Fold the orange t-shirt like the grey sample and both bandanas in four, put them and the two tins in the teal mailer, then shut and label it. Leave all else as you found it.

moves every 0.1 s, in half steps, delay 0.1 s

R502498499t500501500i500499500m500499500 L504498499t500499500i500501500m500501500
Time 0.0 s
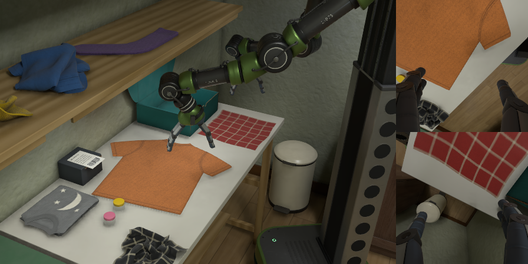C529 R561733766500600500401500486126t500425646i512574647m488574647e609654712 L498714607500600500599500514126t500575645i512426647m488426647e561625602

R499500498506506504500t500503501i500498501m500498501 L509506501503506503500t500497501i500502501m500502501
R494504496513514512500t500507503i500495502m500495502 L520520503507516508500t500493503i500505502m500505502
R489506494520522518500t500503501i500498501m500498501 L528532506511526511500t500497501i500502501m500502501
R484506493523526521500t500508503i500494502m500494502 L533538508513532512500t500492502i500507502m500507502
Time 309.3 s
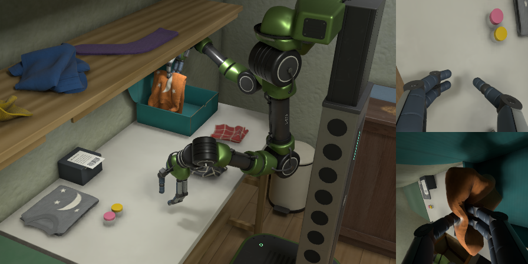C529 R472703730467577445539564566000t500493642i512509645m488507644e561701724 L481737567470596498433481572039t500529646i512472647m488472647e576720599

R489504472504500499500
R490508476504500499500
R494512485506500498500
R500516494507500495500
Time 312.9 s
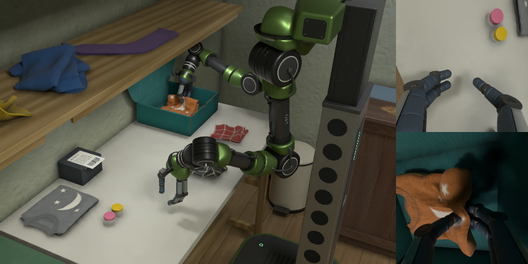C529 R486745759488599488545516588000t500493642i512509645m488507644e565703725 L481737567470596498433481572039t500529646i512472647m488472647e576720599

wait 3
R500500496t500513493i500487494m500489495
R498502494t500505498i500494497m500497498
R497502493t500491502i500506500m500508501
R496502491t500489503i500507501m500509502
R498502490t500483503i500513501m500515502
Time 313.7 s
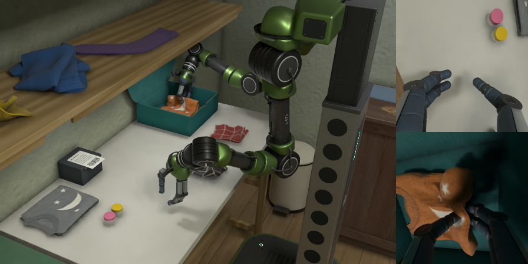C529 R485745759488599488545516588002t500491642i512511645m488509645e565703725 L481737567470596498433481572039t500529646i512472647m488472647e576720599

R499500492t500489502i500508501m500508501
R499500492t500491501i500508501m500508501
R498498494t500496500
R498496494t500496500i500505500m500505500
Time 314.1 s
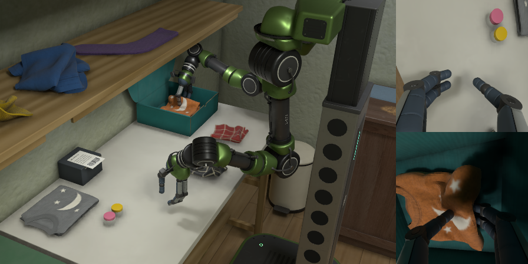C529 R485746758488599488545516588028t500477645i512521646m488521647e565704724 L481737567470596498433481572039t500529646i512472647m488472647e576720599

R500490496i500504500m500504500
R500482496500502500500
R501474497t500499500m500502500
R502466499498504501500
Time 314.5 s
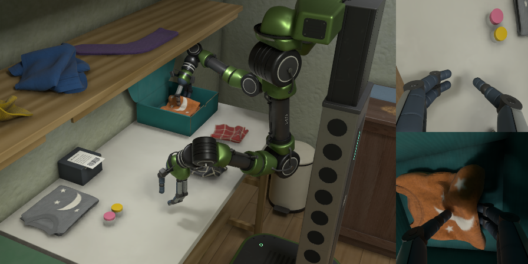C529 R485744757488599488545516588038t500472645i512527647m488527647e565704724 L481737567470596498433481572039t500529646i512472647m488472647e576720599

R502458499t500499500i500501500
R502454499498504501500
R503450497498504501500
R502444495498506505500
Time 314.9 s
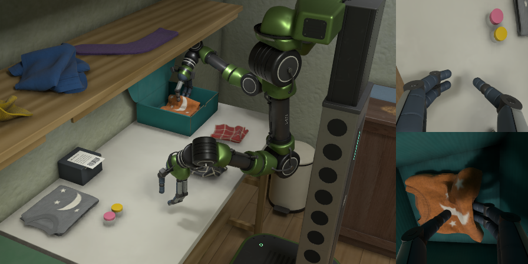C529 R485739757487598488547517587040t500471645i512528647m488528647e565703724 L481737567470596498433481572039t500529646i512472647m488472647e576720599

R503438490497508508500
R503434486497510510500
R503434481498510512500
R503452486499508509500
